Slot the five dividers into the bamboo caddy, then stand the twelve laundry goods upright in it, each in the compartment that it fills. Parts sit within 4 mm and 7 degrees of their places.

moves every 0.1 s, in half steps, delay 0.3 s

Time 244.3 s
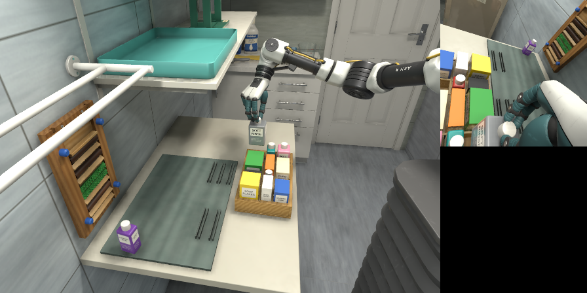C532 R533622493505599490433496426015t515530624i524560625m505560625r490543556l478542551e611583475

R501506498496496499500
R499526502490492498500
R498546499486490495500t500516495
R499554494
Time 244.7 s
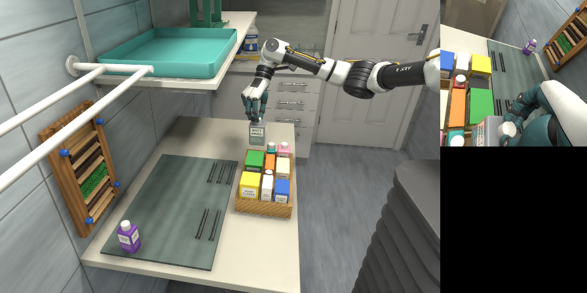C532 R533622493505599490433496426015t515530624i524560625m505560625r490543556l478542551e611582475

R500548493
R503530495
R504512498
R504504498
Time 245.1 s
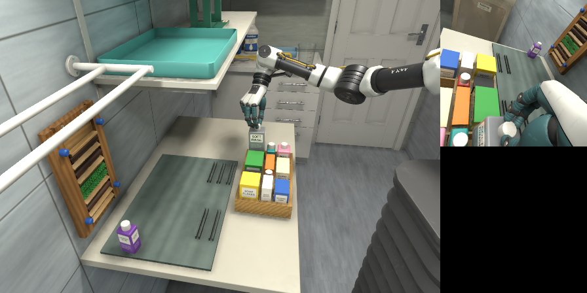C532 R533630493508598483436492423015t514530624i524560625m505560625r490543556l478542551e603585471

R501502498
R500500500
R499498502
R499498502502500501500
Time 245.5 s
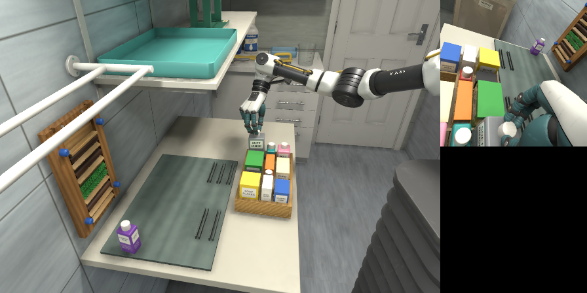C532 R533635493508598483436492423015t514530624i524560625m505560625r490543556l478542551e601586469

R501500498505500503500
R506502492510500507500
R510502485511500505500
hold
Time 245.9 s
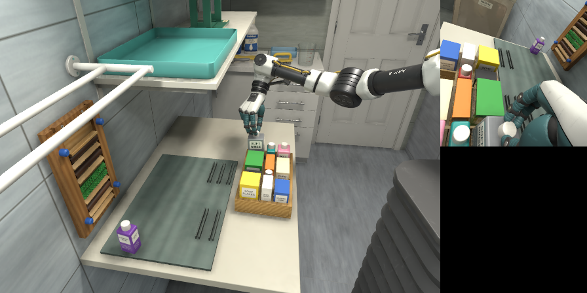C532 R532636494508598483436492423015t514530624i524560625m505560625r490543556l478542551e599586469

R505496493502500501500
hold
hold
hold
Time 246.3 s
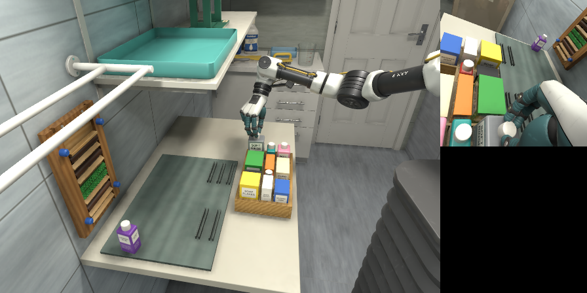C532 R533638493505599489437495423015t514530624i524560625m505560625r490543556l478542551e606588470

hold
R509506491505500503500
R513518485510500507500
R513532485
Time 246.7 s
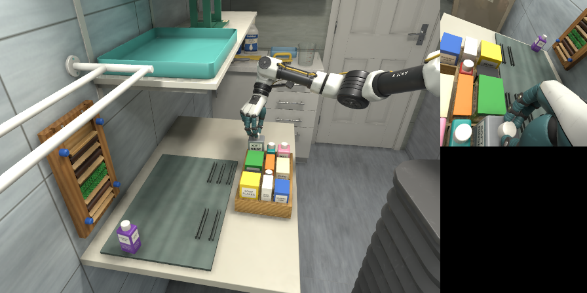C532 R533638493505599489437494423015t514530624i524560625m505560625r490543556l478542551e606588470

R507532490
R502528494
R501520496t501511497i499493498m500494497
R501512498t500504499i500498499m500498499
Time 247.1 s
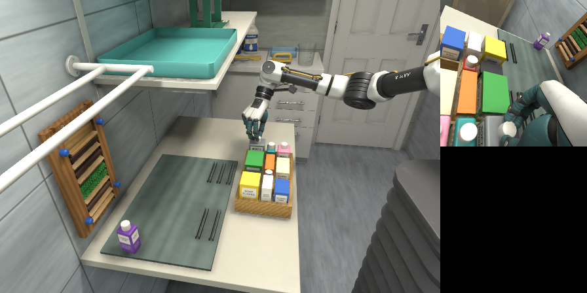C532 R534641491502600493437496423015t514530624i524560625m505560625r490543556l478542551e612590471

R502506497t500499500i500501500m500501500
Rt500497500i500503500m500503500
Rt500495500i500505500m500505500
Rt501495500i500508500m500509500r500500503l500499504
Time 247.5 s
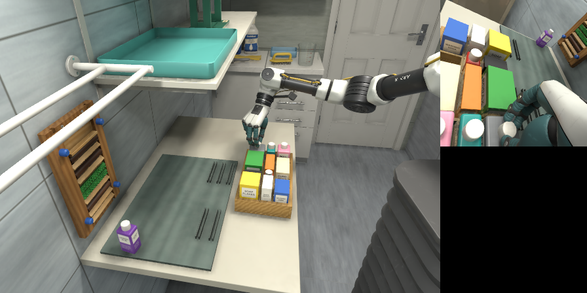C532 R534647491502600493437496423016t514529624i524560625m505560625r490543556l478542551e611592469

Rt501498500i500506500m501506500r500499503l500499503
Rr500498507l501498506
R501486498r500499503l500500503
R502468497l500500503
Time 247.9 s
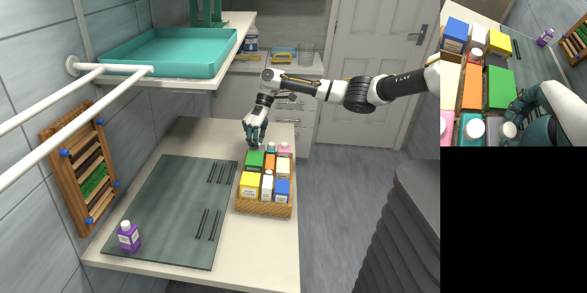C532 R534647491502600493437496423026t514525624i524566625m505566625r490543556l478541551e610592469

R500450497502502501500t500499500i500501500m500501500r500500502l500500502
R495440494503504500500
R481448489504514498500m500501500
R460470480505526496500r500500502l501500501
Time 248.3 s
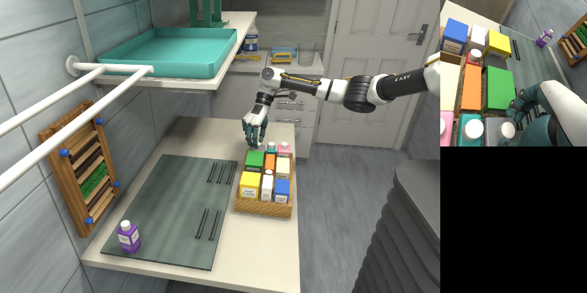C532 R534645491502600493437496423030t515524624i524569625m506569625r490541561l478540556e611592470

R439496472508542496500r500500502
R420520464508554496500
R413530461509564497500l500499501
R415532461507566500500r500499501
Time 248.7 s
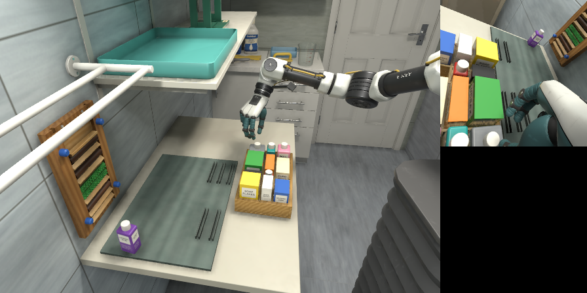C532 R531637490503600495430499428032t514523624i524570625m506570625r490541564l478540558e612590471

R425526465509566504500
R438522469507562507500
R453516477507552507500
R468510483505538506500
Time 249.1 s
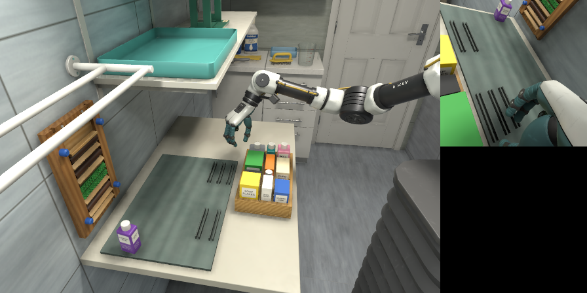C532 R515642483504600499408504460032t514523624i524570625m506570625r490541565l478539560e606600462

R481504489505524503500
hold
hold
hold
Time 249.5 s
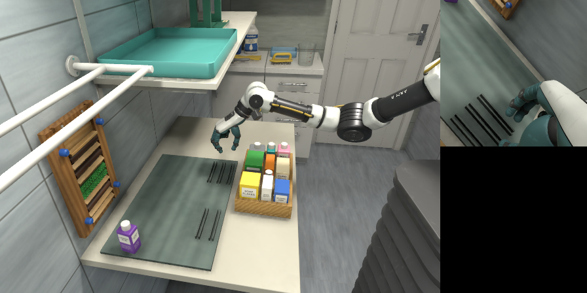C532 R505645479501600501400501494032t514523624i524570625m506570625r490540566l478539560e601608451

B500500501
B502500509
B505501523
B508503540
R495498496500500500500 B510504554
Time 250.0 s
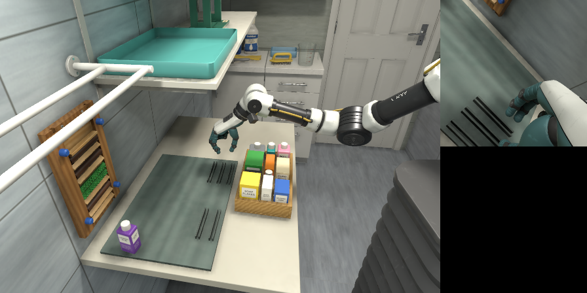C532 R503646478500600503400500499032t514523624i524570625m506570625r490540566l478539560e601609449

R497498495 B512505566
B513505571
B514505573
B513504568
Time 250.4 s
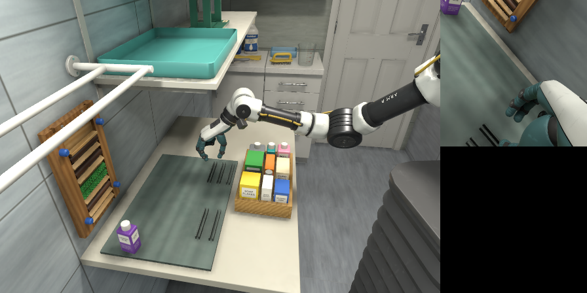C532 R490646464500600502401500489032t514523624i524570625m506570625r490540566l478539560e589609445

B511504560
B509503549
B506502533
B503501515
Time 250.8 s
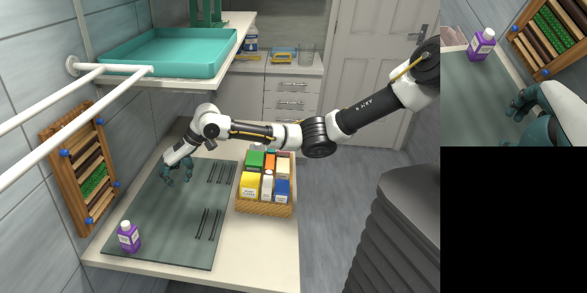C532 R465646431499600502405500469032t514523624i524570625m506570625r490540566l478539560e567609432

hold
hold
hold
hold
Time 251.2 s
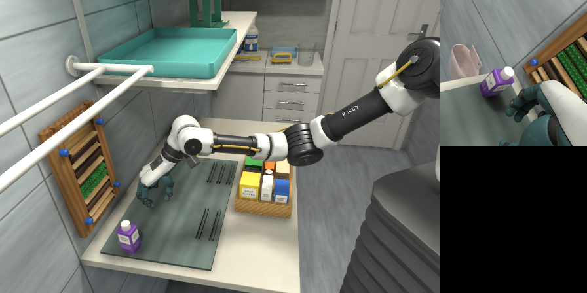C532 R455646413499600502409500459032t514523624i524570625m506570625r490540566l478539560e557609425

hold
R492492491499512498500
R481486481497526499500
R466478465497544499500
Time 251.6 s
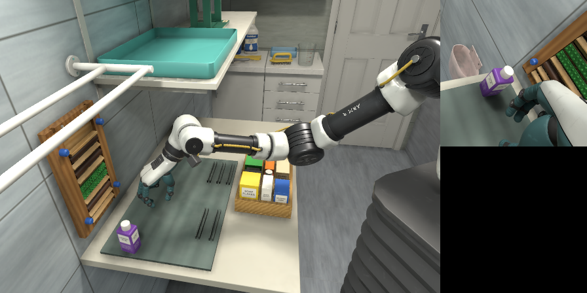C532 R456646413499600502409500460032t514523624i524570625m506570625r490540566l478539560e557609425

R454472453497556499500
R444464441497566499500
R440462434500570500500
R444470433501564502500
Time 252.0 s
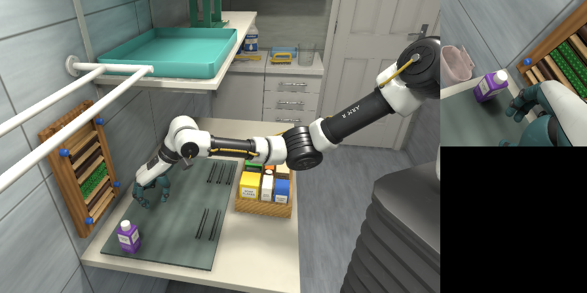C532 R452644410500600501404500474032t514523624i524570625m506570625r490540566l478539560e554609419

R451484441503554501500
R468504461503536501500
R482516476503522501500
R496516490
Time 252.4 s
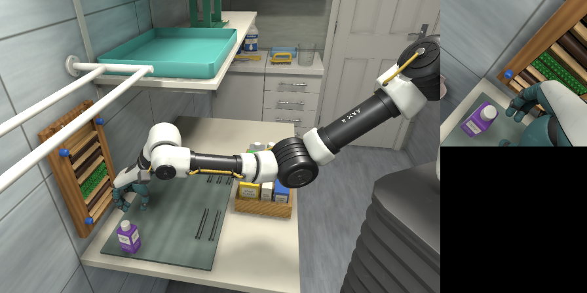C532 R441639399500600499401501517032t514523624i524570625m506570625r490540566l478539560e544605397

hold
hold
R503496498
hold
